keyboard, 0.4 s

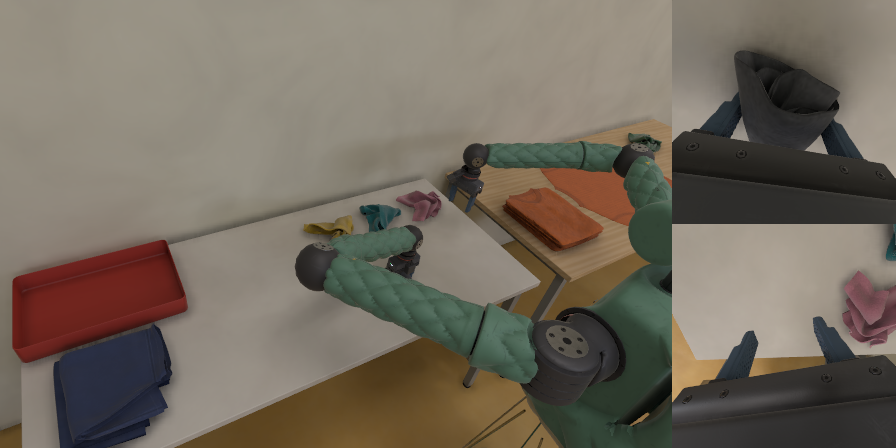R 555 979 1324, -1 100 -1, -63 0 78, 69. L 332 1177 1096, 0 100 0, 86 0 52, 86. Base. Camera 1990, 6 65 76, 100 -9 0

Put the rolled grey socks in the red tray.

L> f1 x10
